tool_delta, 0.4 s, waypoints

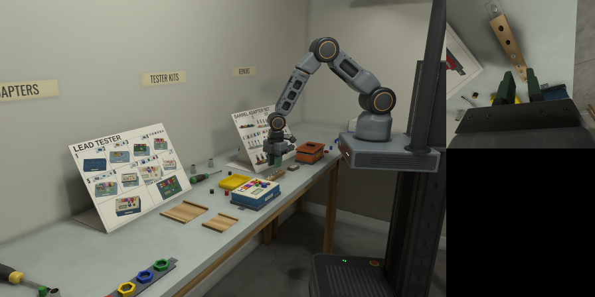R 222 465 1368, 0 100 0, 68 0 -73, 24. Base. Camera 540, 0 28 96, 100 1 0

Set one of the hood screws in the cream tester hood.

R526491515500500477500
